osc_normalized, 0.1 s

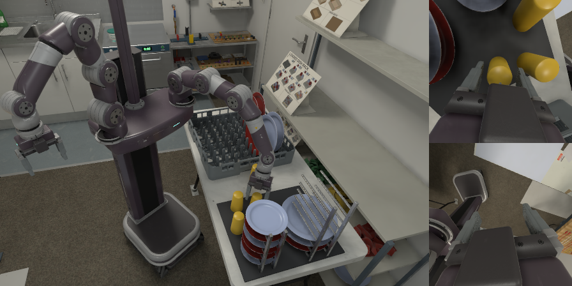R 127 -446 439, 0 -1 -100, 0 -100 1, 94. L 563 178 85, 12 -28 -95, -93 -37 0, 72. Base. Camera 955 -538 1083, -52 56 -65, 72 70 3

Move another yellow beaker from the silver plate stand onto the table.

[0.000, 0.000, 0.000, 0.000, 0.000, 0.000, -1.00, 0.004, 0.000, 0.000, -0.013, 0.006, -0.001, 0.32, 0.000, 0.000, 0.000]
